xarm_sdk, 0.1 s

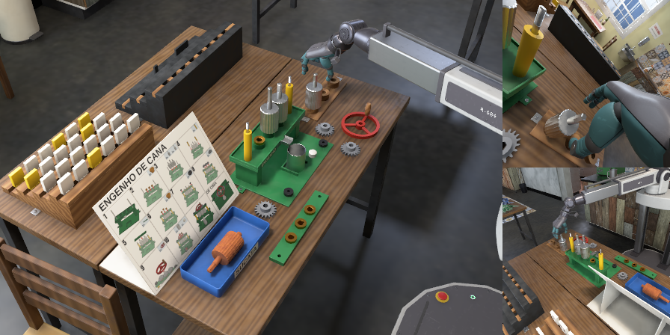R 812 -304 165, 0 -12 -99, 100 -3 0, 70, tips 15 5 122, 24 90 122, 6 90 123, -9 31 78, -18 32 70. Base. Camera 215 1208 1324, 35 -62 -70, -87 -49 0
arm.set_servo_cartesian([812.3, -303.8, 164.5, -179.9, 7.1, 88.4])
arm.set_gripper_position(642)
arm.move_thumb(15.2, 4.8, 122.3)
arm.move_index(23.7, 90.3, 122.2)
arm.move_middle(6.2, 90.0, 122.5)
arm.move_ring(-8.6, 31.1, 77.9)
arm.move_little(-18.2, 32.3, 69.9)
base.move(0.0, 0.0, 0.0)

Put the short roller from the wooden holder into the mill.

arm.set_servo_cartesian([813.7, -302.8, 136.5, -180.0, 7.2, 88.4])
arm.set_gripper_position(644)
arm.move_thumb(15.2, 4.7, 122.2)
arm.move_index(23.5, 91.1, 122.4)
arm.move_middle(6.2, 89.8, 122.5)
arm.move_ring(-8.6, 31.0, 77.4)
arm.move_little(-17.8, 31.9, 69.8)
